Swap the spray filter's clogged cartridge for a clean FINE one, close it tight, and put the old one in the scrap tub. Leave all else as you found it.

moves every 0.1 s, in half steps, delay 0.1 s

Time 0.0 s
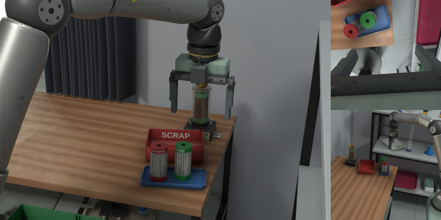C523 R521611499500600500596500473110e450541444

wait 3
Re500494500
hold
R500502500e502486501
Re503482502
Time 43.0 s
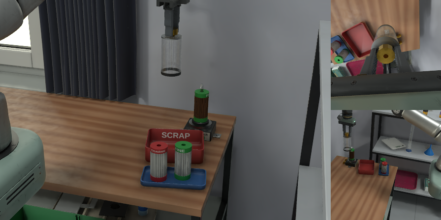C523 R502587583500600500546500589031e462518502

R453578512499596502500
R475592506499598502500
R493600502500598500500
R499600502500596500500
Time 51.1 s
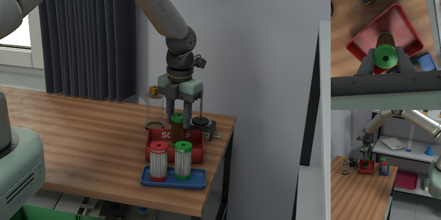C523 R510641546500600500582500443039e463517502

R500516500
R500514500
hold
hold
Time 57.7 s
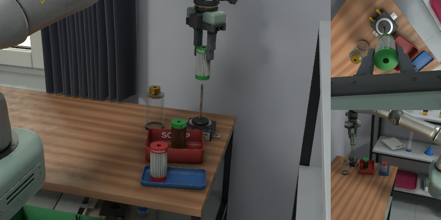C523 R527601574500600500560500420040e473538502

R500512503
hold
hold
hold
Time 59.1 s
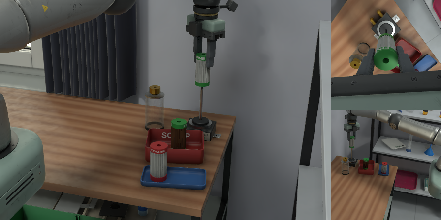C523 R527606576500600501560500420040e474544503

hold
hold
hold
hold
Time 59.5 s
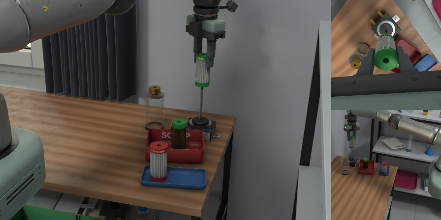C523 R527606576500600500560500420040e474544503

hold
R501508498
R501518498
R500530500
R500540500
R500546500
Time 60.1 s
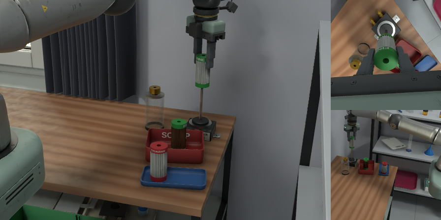C523 R527607576500600501560501420040e474544503

R501556498
R501572498
R501586498
R501592498
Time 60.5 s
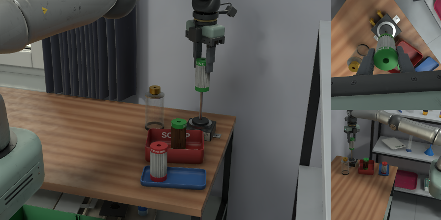C523 R527611576501600501560501420040e474546503

R501594498
R500596497
R498594496e506578492
R498584496e510578487
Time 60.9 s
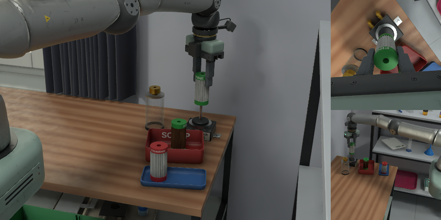C523 R527620576500600501560501420040e475554502

R498568496e504554491
R498552496
hold
hold
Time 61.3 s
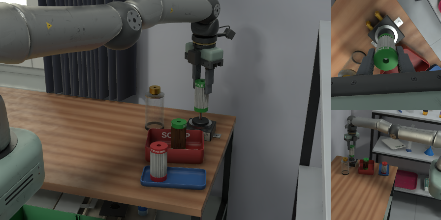C523 R527626576501600501560501420040e476562501

hold
R498548496
R498562496e498538499
R498576496e500556497
R498584496e500562497
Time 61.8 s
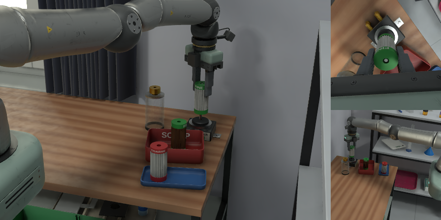C523 R527629576501600501560501420040e476563501

R498580496e498554499
R498568496e500540497
Re498526496
hold
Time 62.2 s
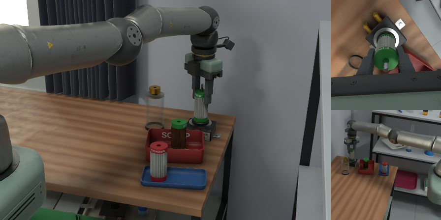C523 R527634576501600501560501420040e476570501

hold
hold
hold
R496550495
Re497520500
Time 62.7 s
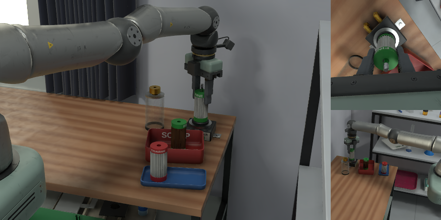C523 R527634576501600501560500420040e476570501

hold
hold
hold
R498544496e490478507
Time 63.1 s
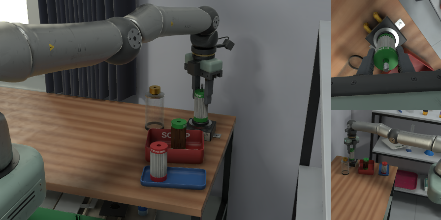C523 R527634576501600501560500420040e476570501

R498536496500502500500e481442521
R496528495
R496522495
R496520495
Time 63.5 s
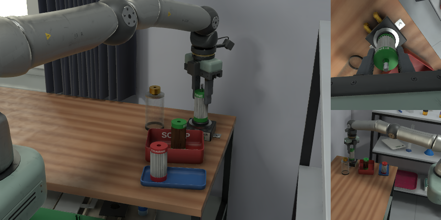C523 R527634576501600502560500420040e473560503

R496520495499500502500
hold
hold
R500500500500500500500
hold
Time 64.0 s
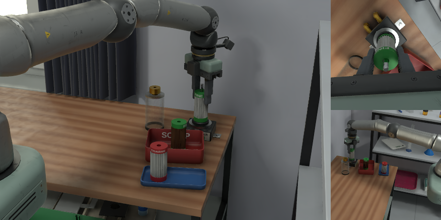C523 R527634576501600502560500420040e473558504

hold
hold
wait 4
R500500500500500500524
hold
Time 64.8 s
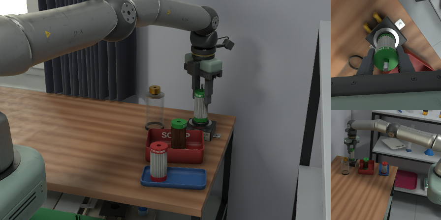C523 R527634576501600502560500420040e473558504

hold
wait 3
R500500500
R500488500e500488500
R500472500e500472500
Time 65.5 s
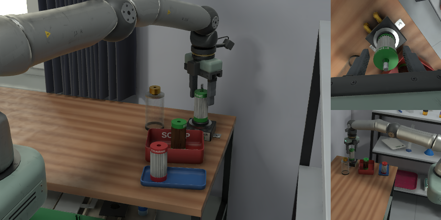C523 R527633576501600502560500420064e473558504

R500462500e500462500
R500466500e500464500
R500478500
hold
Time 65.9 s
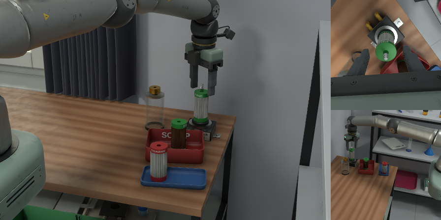C523 R527626576502600502560500420064e473551504

hold
hold
R500498500
hold
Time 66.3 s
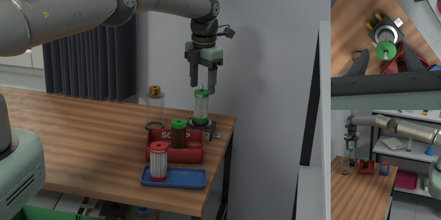C523 R527625576501600502560500420064e473550504

R500492500500496500500
R498476499498486503500
R498462499496470502500
R498456499497448500500
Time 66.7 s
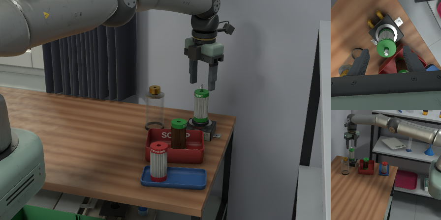C523 R527623576501600501564501423064e473550503

R490456503499428502500
R475466506499414502500
R463482509500404500500
R452494514500400500500
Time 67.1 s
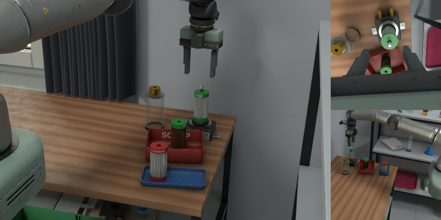C523 R525614576500600500593500464064e472544504

R453504512500400500500
R455506513500400500500
R452504514500400500500
R452506514500402500500
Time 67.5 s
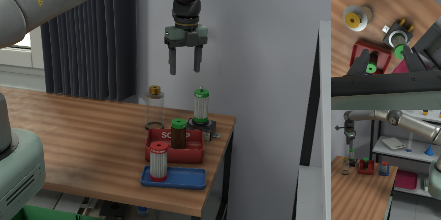C523 R513614579500600500588500547064e466534505

R452506514500400500500
R452504514500400500500
R452506514500402500500
R453506515500402500500
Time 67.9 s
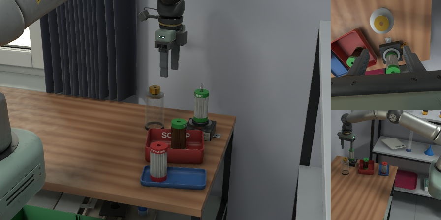C523 R503615582500600500531500595064e463530506

R457512510500404500500
R466524509500414500500
R478530506502430501500
R490528503502452501500
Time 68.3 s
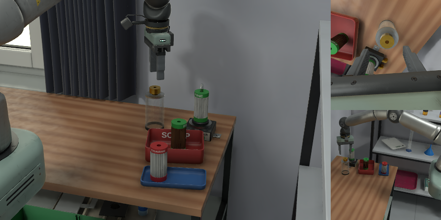C523 R494619585500600500465500593064e461528507

R499518502500472500500
R500508500
hold
hold
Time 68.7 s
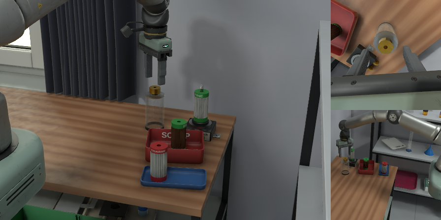C523 R493622585500600500448500585064e462530507

hold
R500516500500500500483
R500530500
R500538500
R500534500
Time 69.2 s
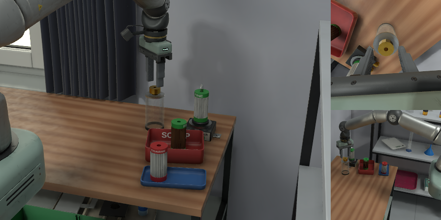C523 R493624585500600500448500586047e462532507

R500526500
R500518500
hold
hold
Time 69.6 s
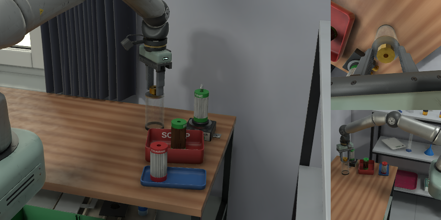C523 R493631585500600500448500586047e462536508

hold
R500500500500500500460
R500500500500500500460
R500500500500500500465
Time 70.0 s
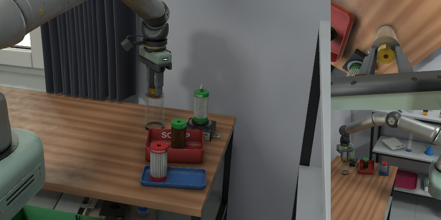C523 R493632585500600500448500586031e462536508

hold
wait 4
R500482500
R500458500
R500428500
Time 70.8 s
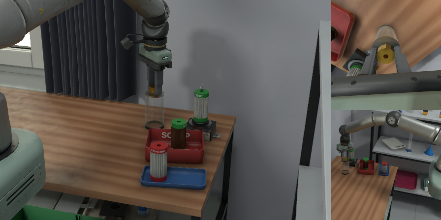C523 R493629585500600500448500586031e462536508

R500408500e490444490
R500396500e488442489
R500394500e491446486
R507394498
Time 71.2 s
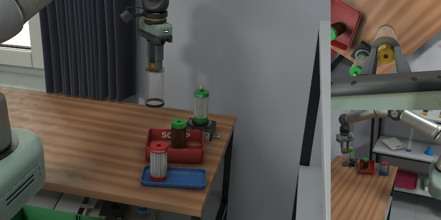C523 R493609585500600500448500586031e460524506

R519398495
R545416487
R570434478
R587460471
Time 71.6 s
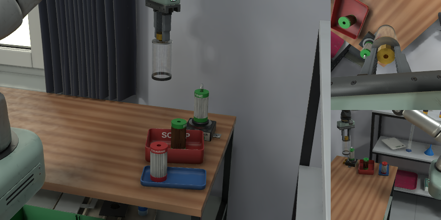C523 R498591583500600500448500585031e461516502

R595480472
R592494472
R584498476
R562518485
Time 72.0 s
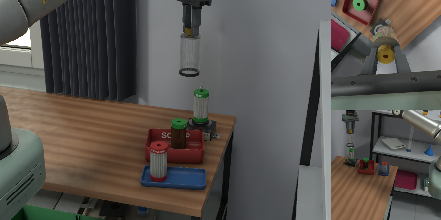C523 R518585577500600500448500586031e471524500

R535550494
R514566501
R506570502
R500574503
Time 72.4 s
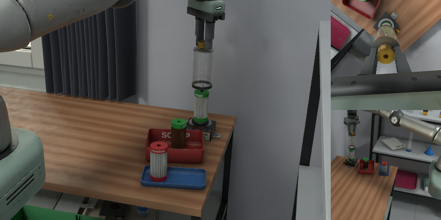C523 R527596575500600500448500585031e476540501

R499572502
R500566500
R500562500
R500548500
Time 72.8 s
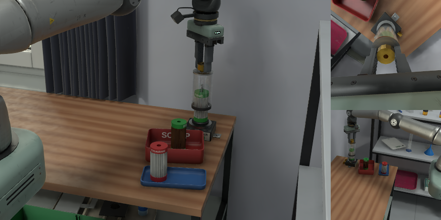C523 R527612575500600500448500586031e476543501

R499532502
R500520500
R500516500
R500514500
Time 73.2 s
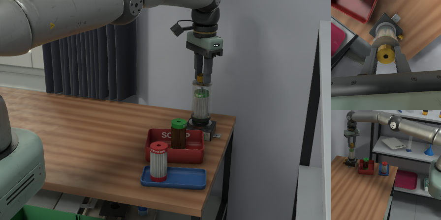C523 R527619575500600500448500586031e477548501

R500514500
R500508500
hold
hold
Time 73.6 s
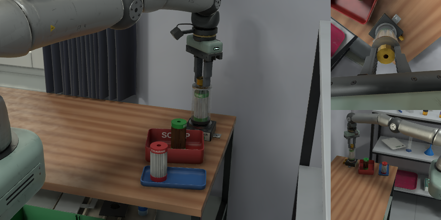C523 R527621575500600500448500586031e476551501

R500504500500546500500
R500506500500594500500
R500504500500610500500
R500504500500610500500
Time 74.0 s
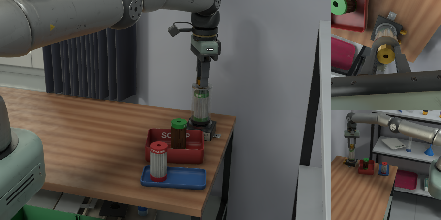C523 R527621575500600500480500598031e476551501

R500504500500612500500
R500504500500612500500
R500504500500612500500
R500504500500612500500
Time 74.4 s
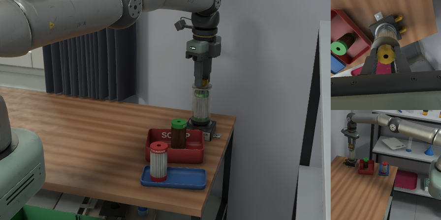C523 R527621575500600500567500574031e476551502

R500504500500612500500
R500504500500612500500
R500504500500612500500
R500504500500612500500
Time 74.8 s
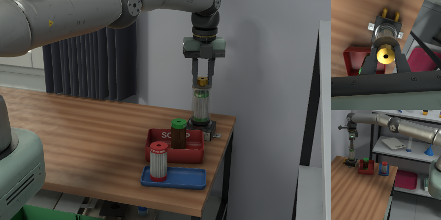C523 R527621575500600500600500500031e476551502

R500504500500610500500
R500502500500612500500
R500502500500612500500
R500502500500610500500
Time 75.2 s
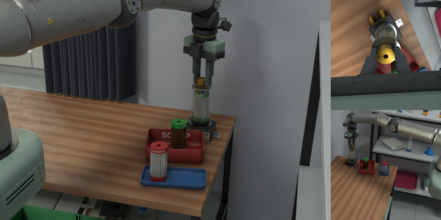C523 R527621575500600500567500425031e475550502

R500502500500610500500
R500502500500610500500
R500502500500610500500
R500502500500610500500
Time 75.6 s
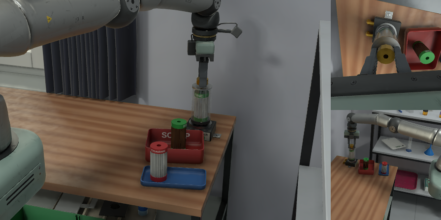C523 R527621575500600500500500400031e475550502

R500502500500610500500
R500502500500610500500
R500502500500610500500
R500502500500612500500
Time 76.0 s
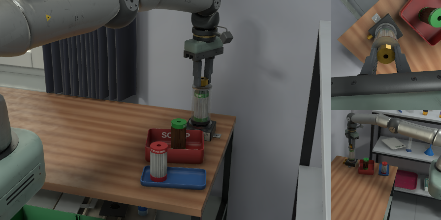C523 R527621575500600500426500433031e474551503

R500500500500612500500
R500500500500604500500
R500500500500564500500
hold
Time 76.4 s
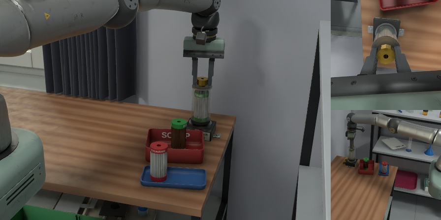C523 R527621575500600500401500515031e474551503

hold
hold
R500500500500500500514
R500500500500492500500
R500500500500454500500
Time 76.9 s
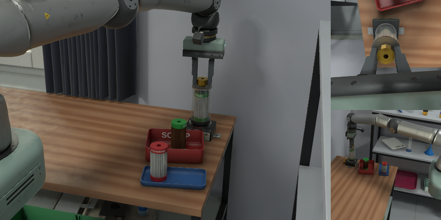C523 R527621575500600500402500518033e474551503

R500500500500412500500
R500500500500394500500
R500500500500390500500
R500498500500390500500
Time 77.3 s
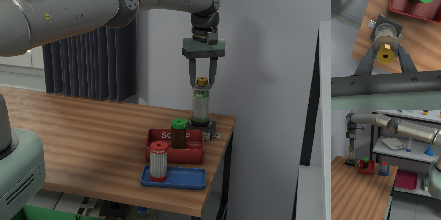C523 R527621575500600500407500464045e474550503

R502498501500390500500
R500500500500390500500
R500502500500390500500
R500498500500390500500
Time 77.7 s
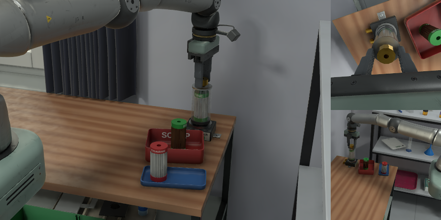C523 R527621575500600500464500407045e475550503

R500500500500390500500
R500500500500390500500
R500500500500390500500
R500502500500390500500
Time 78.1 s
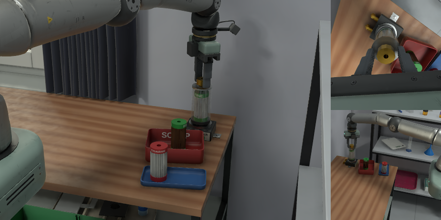C523 R527621575500600500545500411045e475550502

R500500500500390500500
R500498500498390499500
R500500500500390500500
R498500499500388500500
